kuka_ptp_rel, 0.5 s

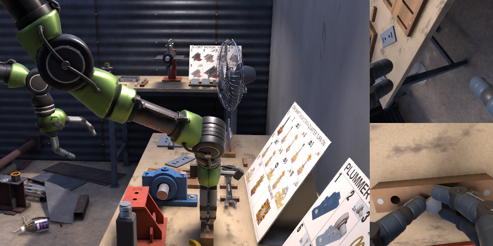R joints -1 24 42 45 -59 87, 582 -148 851, 0 0 -100, -31 -95 0, 7, tips 0 -13 145, 12 8 147, -12 14 147. L joints 3 -42 116 1 -68 10, 282 243 938, 70 14 -70, -68 -19 -71, 80, tips 0 50 145, 12 -48 146, -12 -48 146. Torso joints 839. Base. Camera 288 -1049 1350, 24 93 -27, 97 -25 0

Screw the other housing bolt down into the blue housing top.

R: PTP_REL {A1 -0.01, A2 -1.83, A3 5.36, A4 -1.39, A5 -2.52, A6 2.83}
R: GRIP(0.0)
R: SET_thumb({thumb_x 0.0, thumb_y -1.1, thumb_z 0.4})
R: SET_index({index_x 0.0, index_y 0.1, index_z 0.3})
R: SET_middle({middle_x 0.0, middle_y 1.1, middle_z -0.1})
L: GRIP(80.3)
